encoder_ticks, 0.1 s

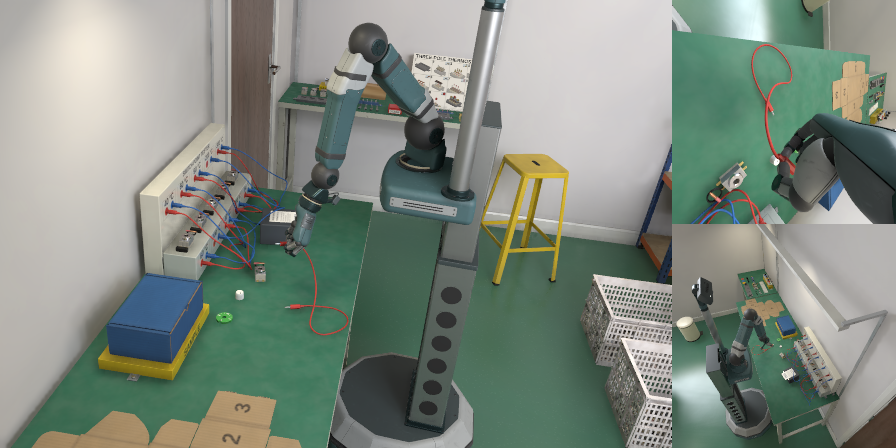R joints -44 36 135 -19 -80, 382 268 946, 62 -22 -75, -25 85 -46, 0, tips 15 36 105, 19 55 109, 7 45 63. Torso joints 769. Base. Camera -4 1718 1824, 15 -87 -47, -97 -21 8
1548,2455,3580,1831,1136,0,15,36,105,19,55,109,7,45,63,769,0,0,2048

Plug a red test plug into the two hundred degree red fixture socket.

1638,2423,3537,2012,1080,0,21,60,89,26,28,85,7,45,63,769,0,0,2048
